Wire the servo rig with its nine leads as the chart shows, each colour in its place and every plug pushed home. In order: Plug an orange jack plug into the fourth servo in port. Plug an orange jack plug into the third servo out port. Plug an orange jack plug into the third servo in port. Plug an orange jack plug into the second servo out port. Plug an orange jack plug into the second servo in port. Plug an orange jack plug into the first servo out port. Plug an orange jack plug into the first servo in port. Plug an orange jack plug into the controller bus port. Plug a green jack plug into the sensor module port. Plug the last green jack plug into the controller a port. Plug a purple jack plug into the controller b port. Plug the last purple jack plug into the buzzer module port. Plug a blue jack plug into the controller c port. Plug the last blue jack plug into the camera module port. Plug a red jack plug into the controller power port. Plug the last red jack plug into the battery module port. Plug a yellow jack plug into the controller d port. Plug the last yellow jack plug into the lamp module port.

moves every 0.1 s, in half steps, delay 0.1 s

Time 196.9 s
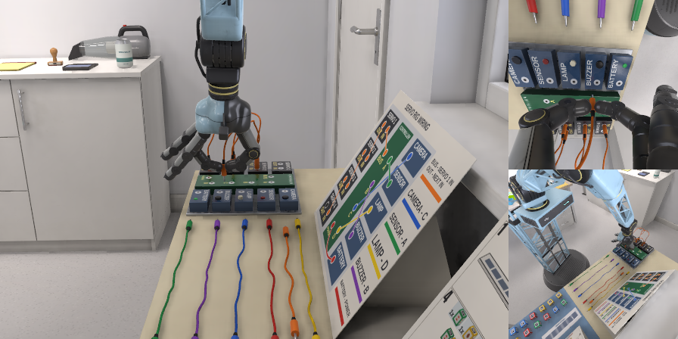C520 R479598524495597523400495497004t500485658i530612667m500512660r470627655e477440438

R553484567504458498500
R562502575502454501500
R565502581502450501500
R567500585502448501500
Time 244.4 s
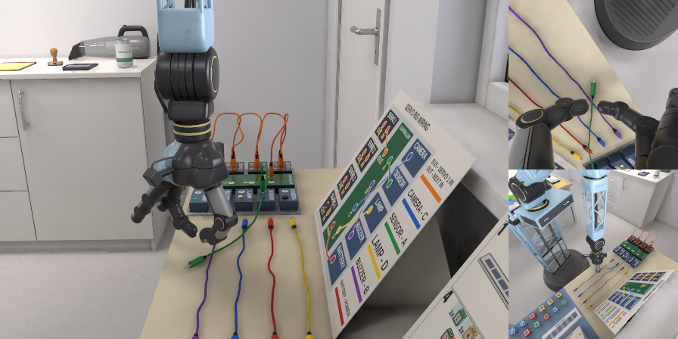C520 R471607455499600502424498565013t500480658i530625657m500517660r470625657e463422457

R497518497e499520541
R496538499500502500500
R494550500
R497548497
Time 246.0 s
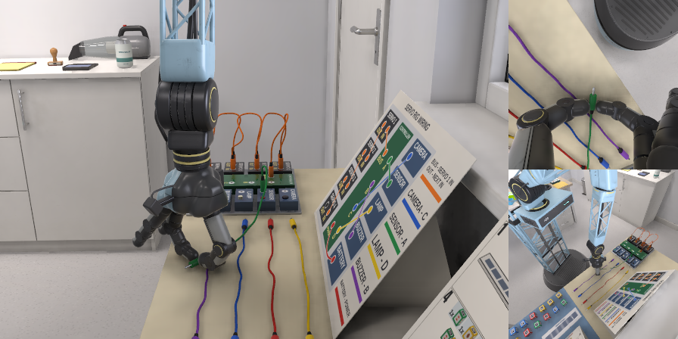C520 R470619454499600502425498566007t500482657i530625657m500513660r470625657e465436472

Rt500503499i500498502m500495497r500497503
Ri500496503r500495504
Rr500495504
R497492503t500503500i500497502
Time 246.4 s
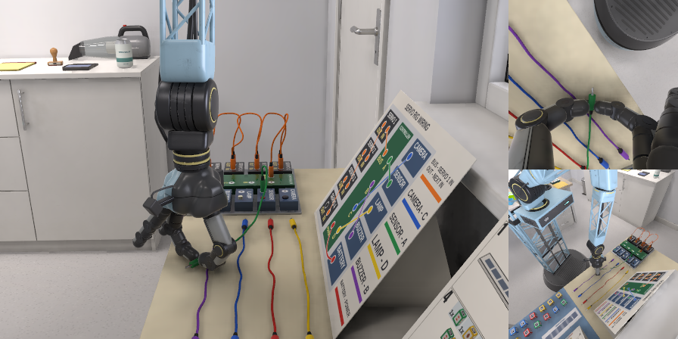C520 R470619454499600502425498566006t500482656i530623658m500511659r470623659e465436472

R498468506i500497503r500497502
R493450518504484498500e480446477
R484444537510458495500t500503499m500496498e459448520
R473454559515434492500t500504499i500500499m500495498r500499501e449464559
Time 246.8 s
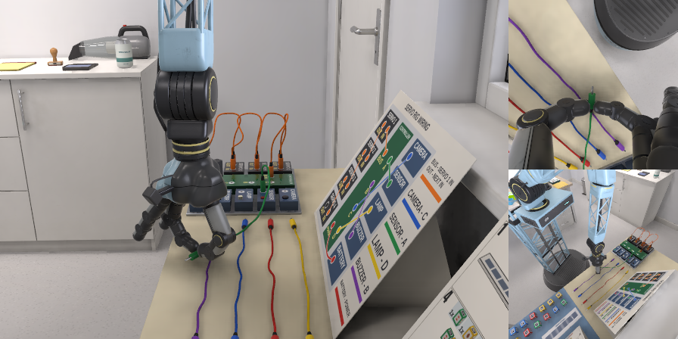C520 R469613456499600503422497562004t500483657i530620661m500510659r470618662e463429469

R468468570521418491500i500501499m500494498r500498502
R465478570524412494500t500505498i500501499m500493497
R464482572524410500500i500502498m500492496r500497502
R464482572523412504500t500506497i500502498m500491495r500497502e484496518
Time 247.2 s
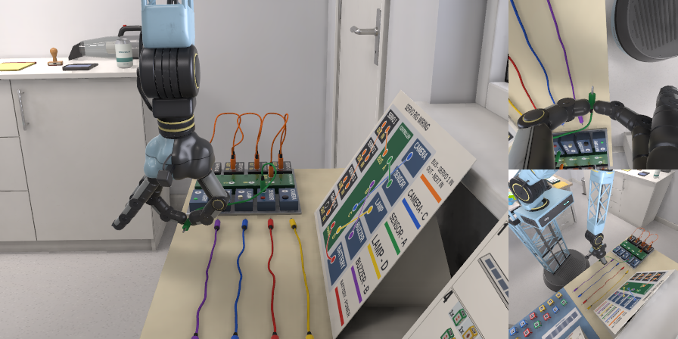C520 R463606469499599517401497511004t500483658i530616664m500510660r470616664e454424480

R465482568523416507500e483500525
R466484566521420510500t500507496i500503498m500489494r500498501e485504527
R469486563518422513500e485508532
R469488560515424516500t500508496m500488493r500498502
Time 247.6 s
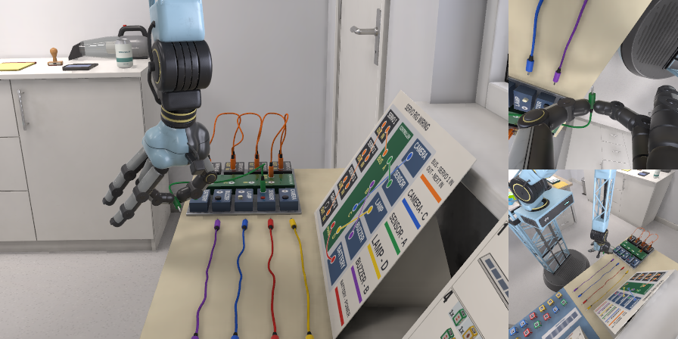C520 R455602484481594527413497450004t500483658i530614666m500510660r470613666e450423485

R466488566513420519500
R469488572510416522500t500509495i500501499m500486492r500498502
R482502572509420526500e474558578
R499522565506430529500t500510494i500499500m500485491e497582564
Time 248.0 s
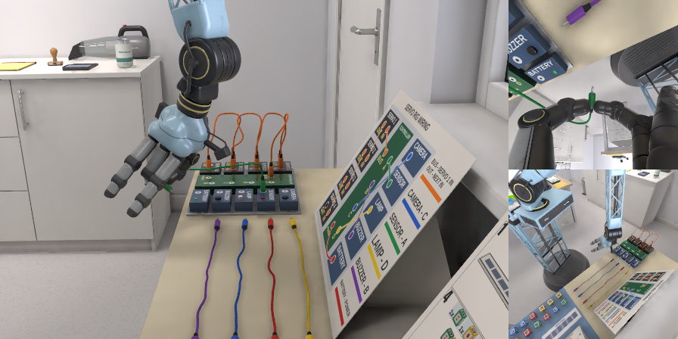C520 R448599498456588518456496410004t500483658i530616664m500510660r470612667e445427496

R515534550503448527500e517588541
R521534534500466521500t500511494m500483490r500498501e524580524
R514522517501482511500e516548512
R506510508502494504500t500512493i500504497m500482489r500498501e507520504
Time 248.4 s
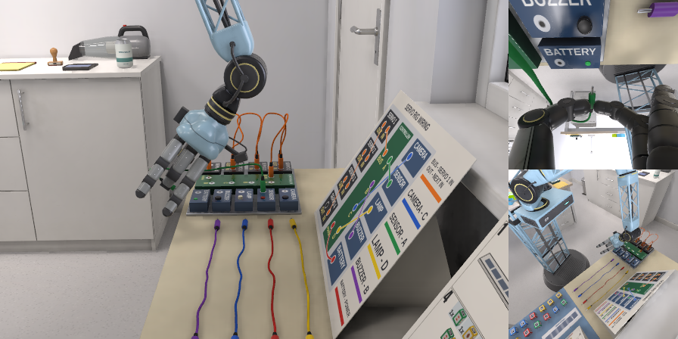C520 R450604508437578498496495400003t500483658i530610669m500510660r470610668e446444507

Rt500513492m500481488r500497502
R500500500
Rt500514492i500504497m500480487r500497502
hold
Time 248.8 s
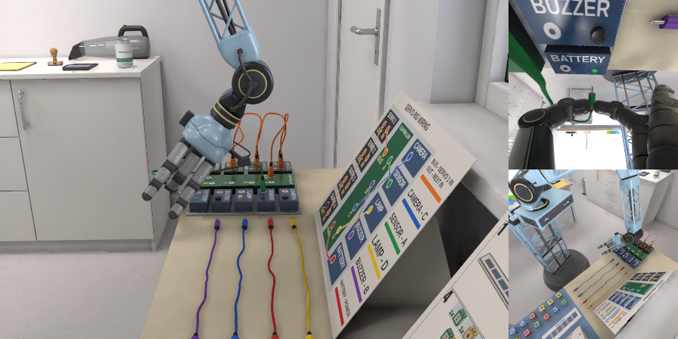C520 R451605509436577497499496400003t500483659i530610669m500510660r470607670e447447507

Rt500515491i500503498m500478486r500498501
hold
Rt500516490i500502499m500477485r500497501
Rm500476484r500497501
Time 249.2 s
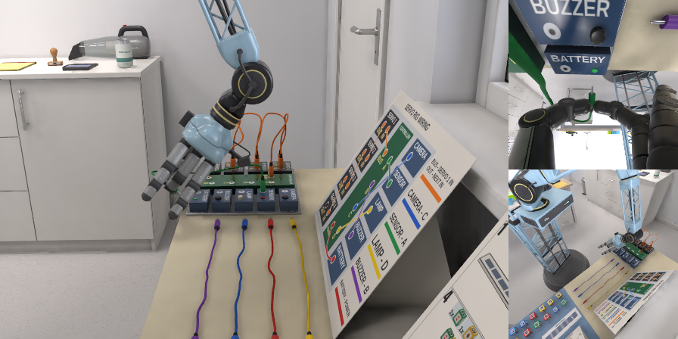C520 R451605509436577497499496400003t500484659i530612668m500510660r470605672e447447507

Rt500517489i500499500m500475483r500497501
hold
Rt500518488i500497502m500474482r500498501
Rt500519488i500494504m500473481r500498501
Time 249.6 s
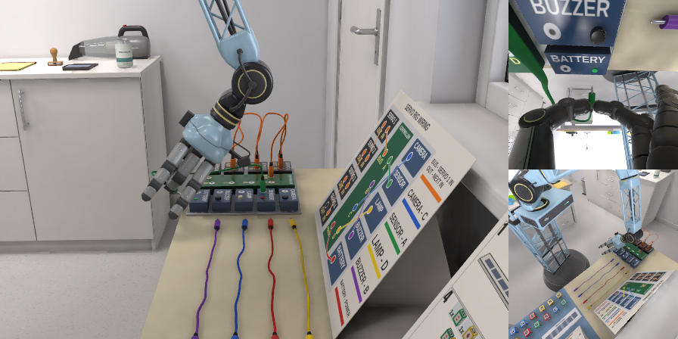C520 R451605509436577497499496400003t500484659i530611668m500510661r470601673e447447507

Rt500519487i500493504m500473480
Ri500512491r500512493
Rr500517489
Ri500516488r500517489
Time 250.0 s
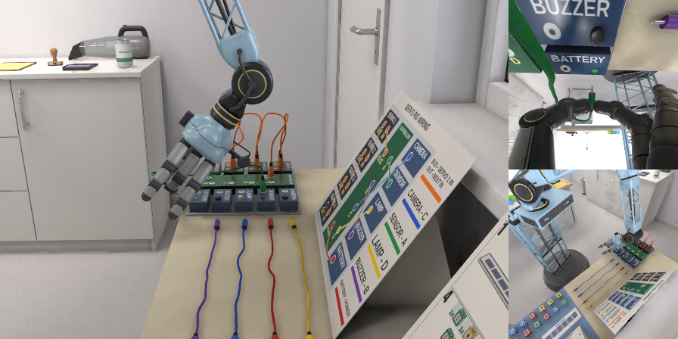C520 R451605509436577497499496400003t500484659i530612667m500510661r470605671e447447507

Ri500510491r500514490
Rr500509493
Rr500507494
Rr500505496
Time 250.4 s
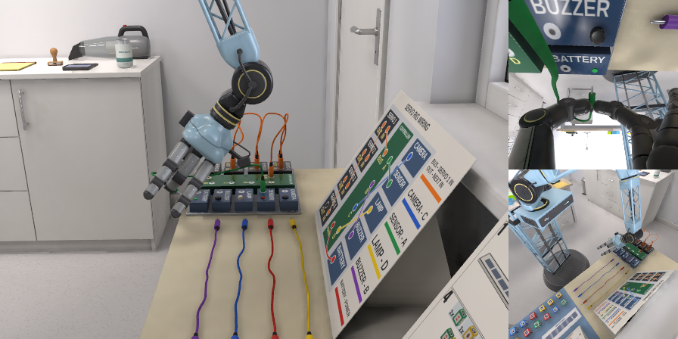C520 R451605509436577497499496400003t500484659i530625656m500510661r470622659e447447507

hold
hold
hold
R511510499
R521516500500500497500
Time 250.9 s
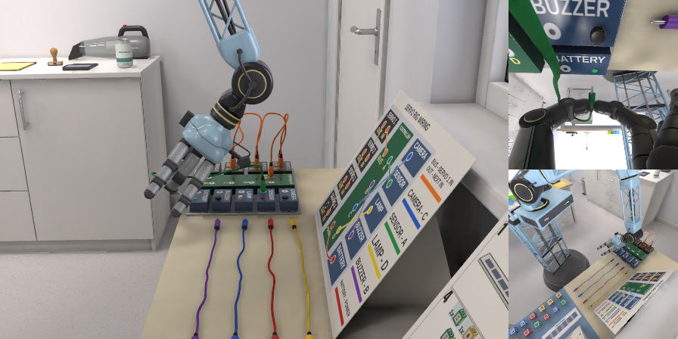C520 R451605509436577497499496400003t500484659i530626655m500510661r470626656e447447507

R523510498501500487500
R517496499501500477500
R516488500502498467500
R520488501502498462500
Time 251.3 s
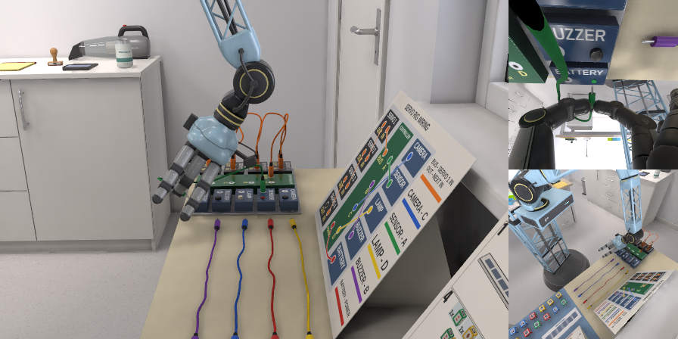C520 R455607509442582498499496400003t500484659i530626655m500510661r470626656e446445508

R521490500503498460500
R521492500503500460500
R520496499503500463500
R516494500501500469500
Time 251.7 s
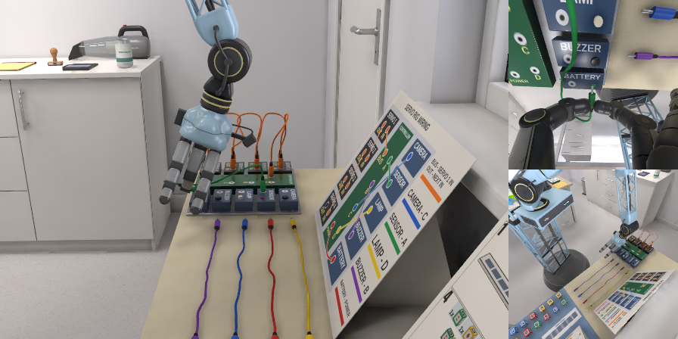C520 R460605509467594499499498400003t500484659i530626655m500510661r470626656e438434508

R507476501500500482500
R502452501500502494500
R512428505500512506500
R531418516501528514500
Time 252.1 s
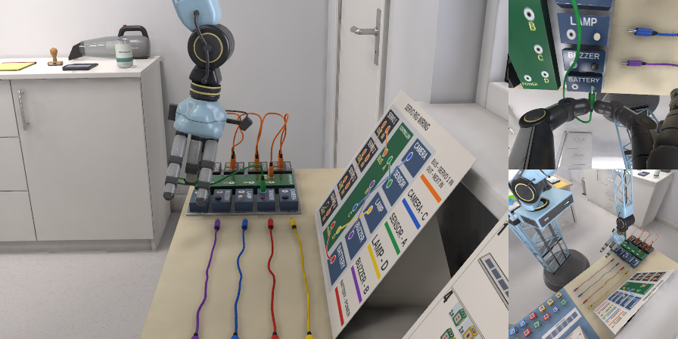C520 R462600509480598500498499400003t500484659i530626655m500510661r470626656e432425507

R563440534502556513500
R591474548502582507500
R605496557503594503500
R608500559503596503500
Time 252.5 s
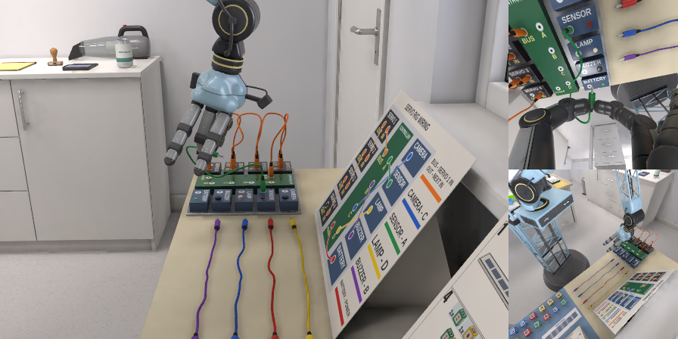C520 R474589515476597509461499408003t500484659i530626655m500510661r470626656e432422505

R607500556503598500500e518540516
R603506555503594500500
R580526546503574500500
R554546529501550498500
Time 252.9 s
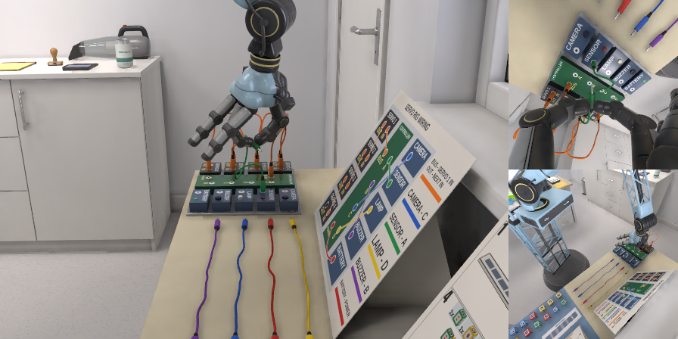C520 R496589528486596523411498454003t500484659i530626655m500510661r470626656e435430508

R529556515501526498500
R509550508
R500532500
hold
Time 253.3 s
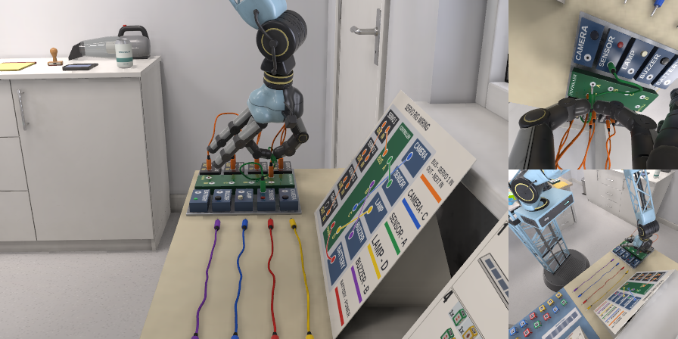C520 R504599532492596526403498477003t500484659i530626655m500510661r470626656e440440511

hold
hold
hold
hold
R500502500507500501500
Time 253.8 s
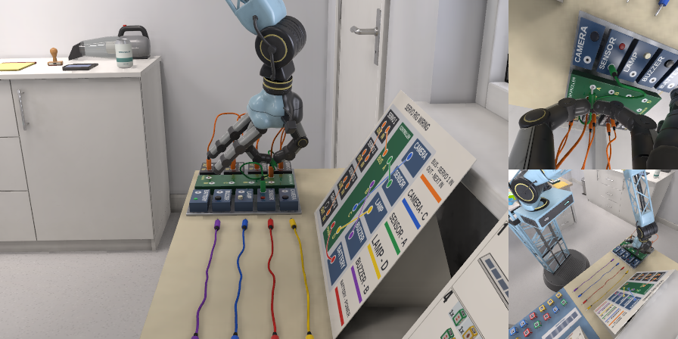C520 R504600532492596526403498476003t500484659i530626655m500510661r470626656e440441511

R501506498511500502500
R502508494514500502500
R500508497516500503500
R500506497516500503500
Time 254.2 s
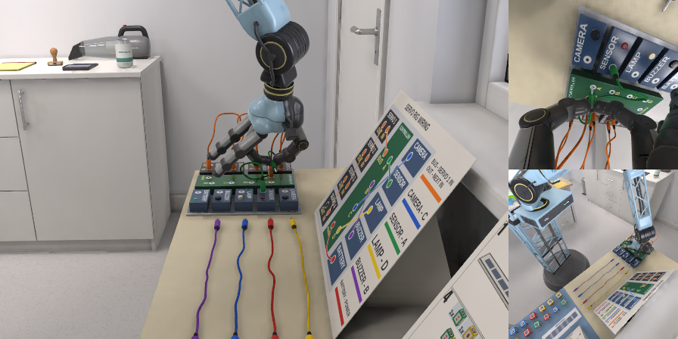C520 R504602532491594534403499476003t500484659i530626655m500510661r470626656e445440506

R500506497516500503500
R500506497517500502500
R501506498517500502500e529508470
R501506498516500503500
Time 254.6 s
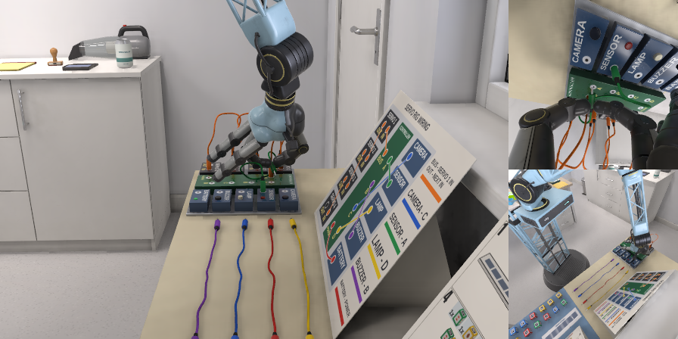C520 R504603532490589544403501477003t500484659i530626655m500510661r470626656e452441499

R500506497513498503500
R501502498509500502500
R501500498
hold
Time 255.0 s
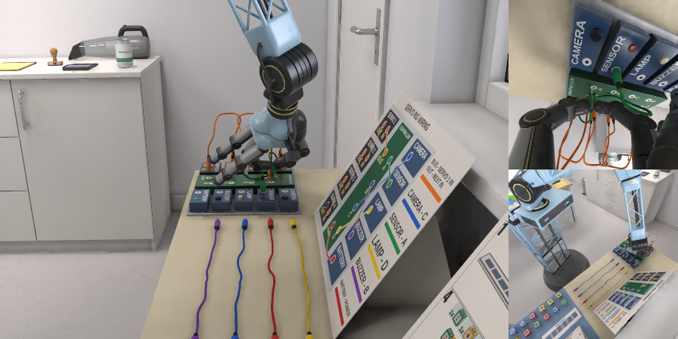C520 R504603532488585551403501477003t500484659i530626655m500510661r470626656e456443494

hold
R500476500498500496500
R499450502494500492500
R489438501491502486500
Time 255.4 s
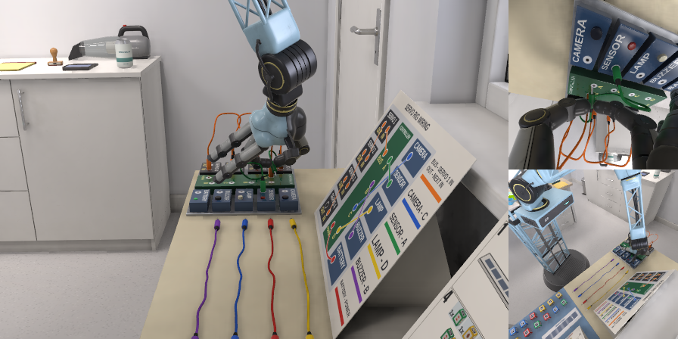C520 R504600532490586550403502476003t500484659i530626655m500510661r470626656e456441494

R476446495489504480500
R463462491490506472500
R454474486489506470500
R452486485487506473500
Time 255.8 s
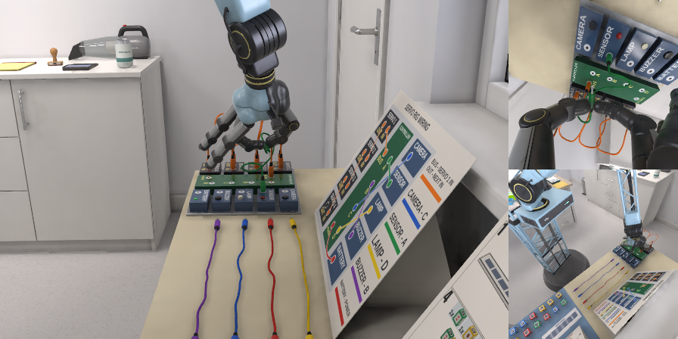C520 R498591530506590544404516479003t500484659i530626655m500510661r470626656e445426495

R458490487488506477500
R462490488490506478500
R458492487489510480500e418486561
R448494489483516483500e409488562
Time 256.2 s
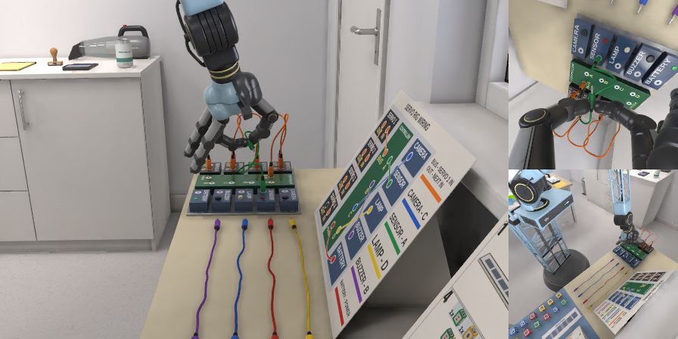C520 R490588527522591536407531481003t500484659i530626655m500510661r470626656e433419501

R453502493481518494500e447484528
R464512498482518508500e507484480
R480520499484518518500e556486445
R484518500487516521500e575492430
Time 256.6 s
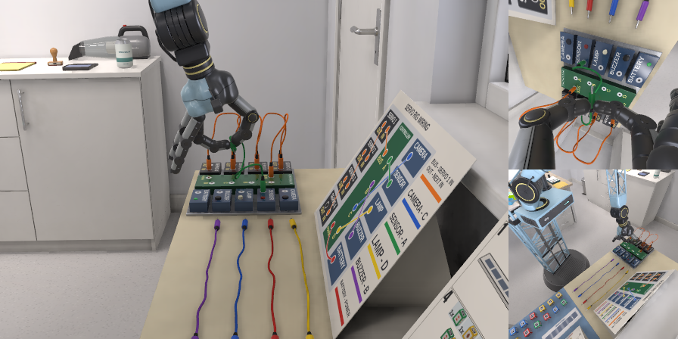C520 R480590525525595520404527489003t500484659i530626655m500510661r470626656e427415503

R485514502489514519500
R487514502490512518500
R490518502491512519500
R492528503490510521500
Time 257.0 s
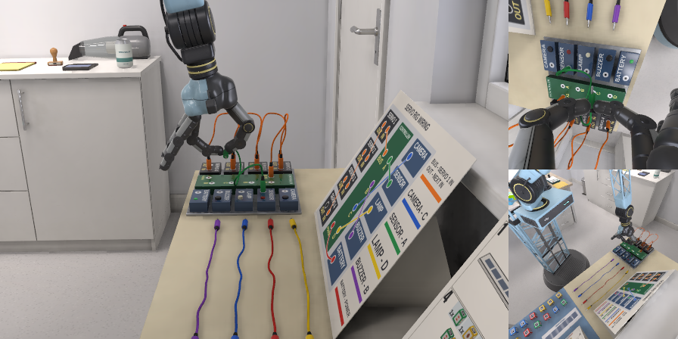C520 R477593525516598511401516496003t500484659i530626655m500510661r470626656e438415492

R492536503489508522500e590554433
R495542503489506522500
R497546503490504521500
R500536503494502513500
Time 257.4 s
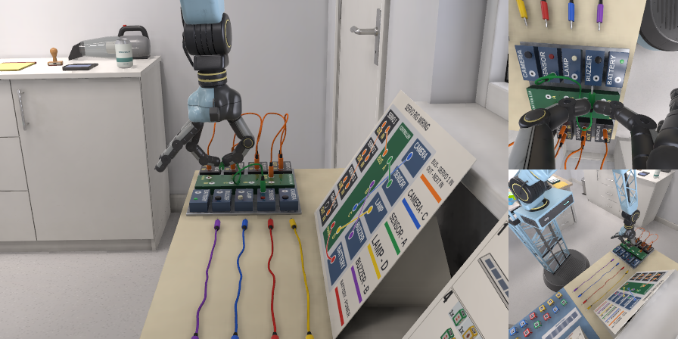C520 R476600526502600502400502500003t500484659i530626655m500510661r470626656e455425479

hold
hold
hold
hold
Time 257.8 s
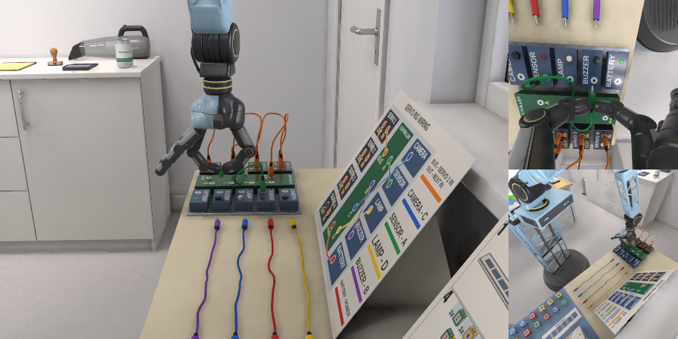C520 R475603527498600501400498501003t500484659i530626655m500510661r470626656e461431476

R501500498
hold
R500502497e512508486
R498502499e523514470
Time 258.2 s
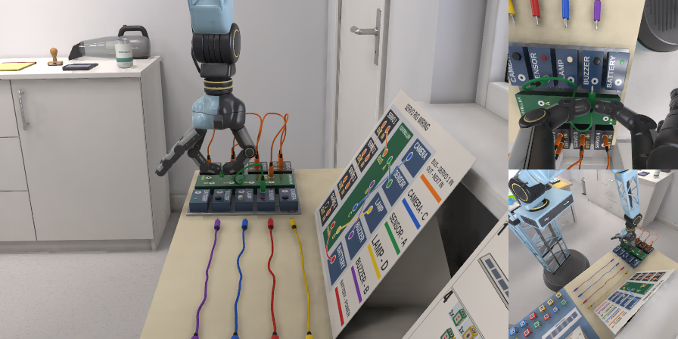C520 R476603526498600501400498501003t500484659i530626655m500510661r470626656e461431476

Re529520461
Re529522461
R497502500499500502500e530524457
Re531528455
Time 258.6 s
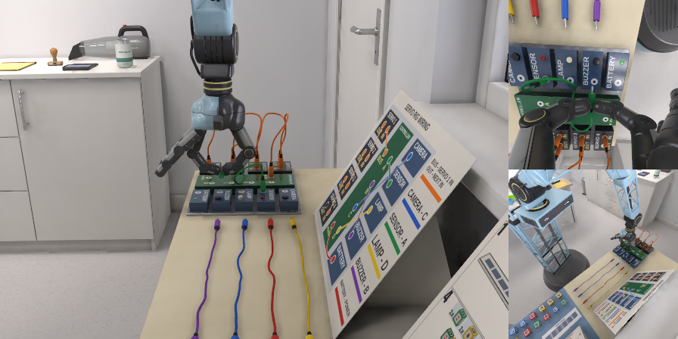C520 R476603526498600501400498501003t500484659i530626655m500510661r470626656e466435469

R498502499e533530450
R498502499e533532450
Re532536451
R498502499e531540450
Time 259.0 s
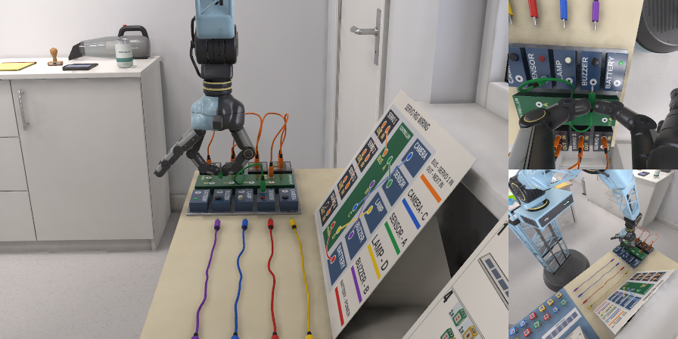C520 R476603526498600500400498501003t500484659i530626655m500510661r470626656e473441459

R498502499e530544447
R497502500e530550444
R497502500e529554446
R497502500e526558446
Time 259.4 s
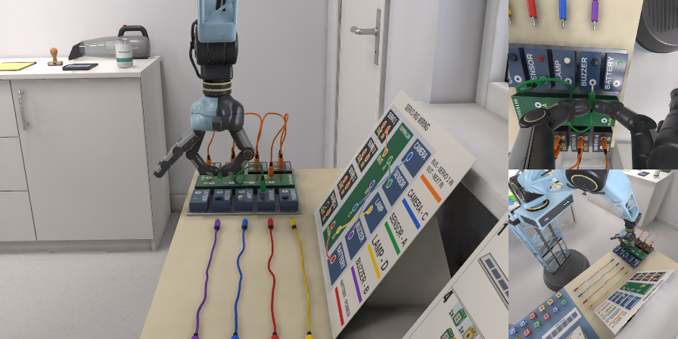C520 R476603526498600501400498501003t500484659i530626655m500510661r470626656e479450448

Re521552455
hold
hold
hold
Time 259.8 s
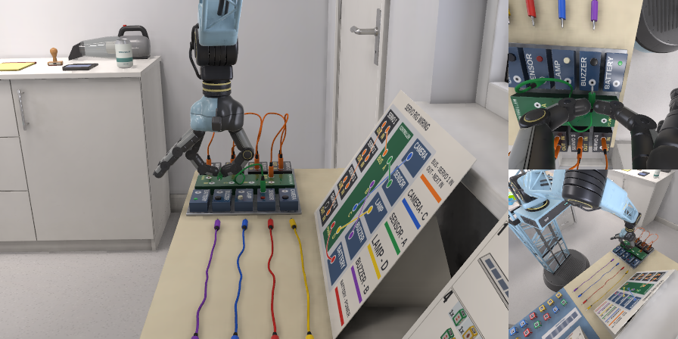C520 R476603527498600501400498501003t500484659i530626655m500510661r470626656e483459439

hold
hold
R498516499499500502500
R498530499
R497532500
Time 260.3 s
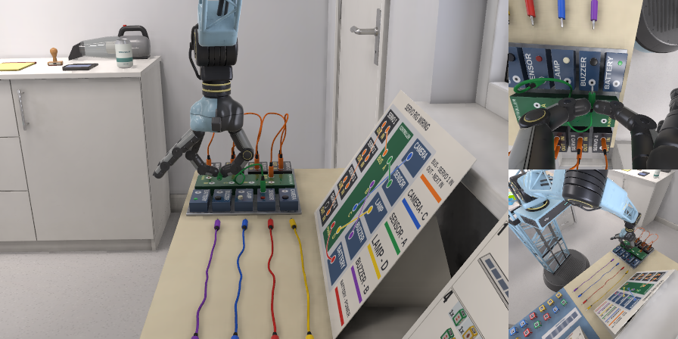C520 R476604526498600500400498501003t500484659i530626655m500510661r470626656e483460440

R499520502
R499512502e503514500
R500510500
R500512497
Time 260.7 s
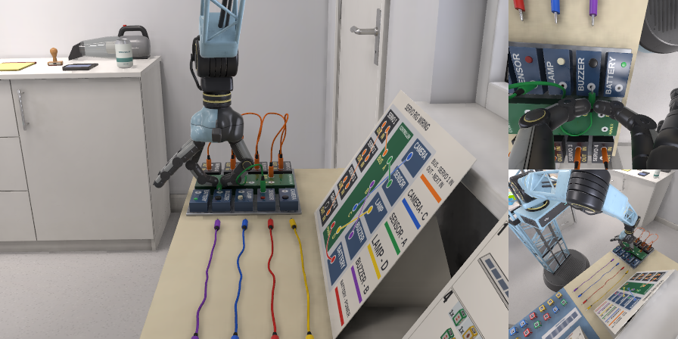C520 R475609527498600500400498501003t500484659i530626655m500510661r470626656e484464441

R498516499
R500518497
R500520497
R498520499
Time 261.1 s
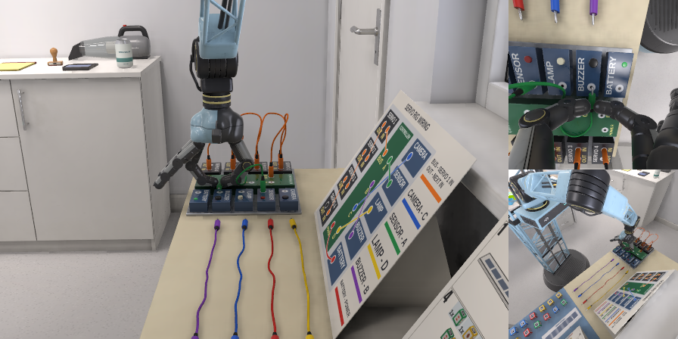C520 R476610527498600500400498501003t500484659i530626655m500511660r470626656e484465441

hold
hold
R497520497t500507497i500497503m500488494r500497503
R497522497t500513492i500494505m500478486r500494506
R497522497t500519489i500493506m500470479r500492507
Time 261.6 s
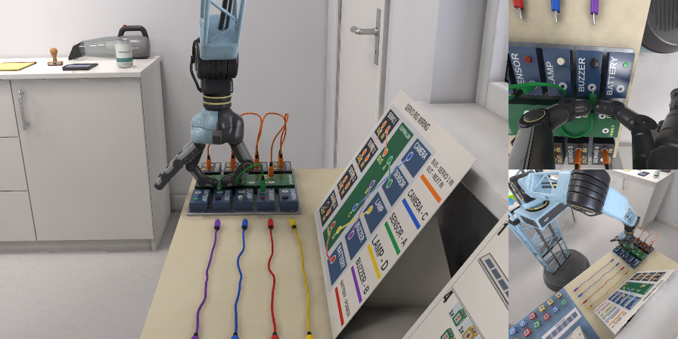C520 R476610527498600500400498501003t500484657i530626656m500511660r470626656e484465441

Ri500492506r500492507
Ri500492506r500492506
Ri500492506r500492506
Ri500492505r500492506
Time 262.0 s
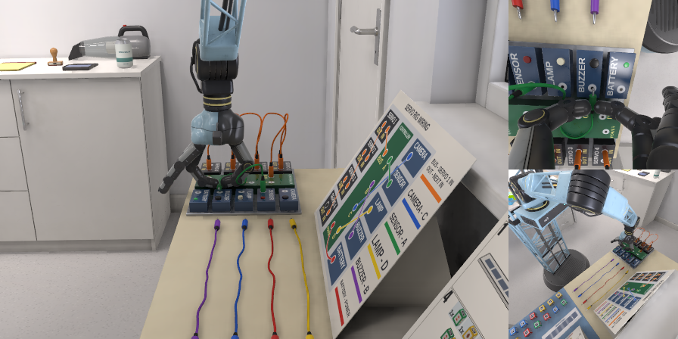C520 R476610527498600500400498501003t500485656i530617663m500511659r470616664e484465441

Ri500492505r500492505
Ri500492505
Ri500493504r500497502
Ri500493504r500495502
